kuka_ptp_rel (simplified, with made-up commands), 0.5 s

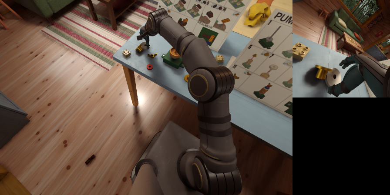R joints -40 51 25 53 -23 42 6, 436 514 811, 0 0 -100, 56 83 0, 62, tips 13 2 104, 20 77 105, 5 77 105. Torso joints 366. Base. Head 35 66. Camera -12 194 1314, 33 23 -91, 57 -82 0

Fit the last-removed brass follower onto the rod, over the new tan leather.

PTP_REL {A1 0.01, A2 0.58, A3 -0.37, A4 0.88, A5 -0.15, A6 -1.48, A7 0.22}
GRIP(62.6)
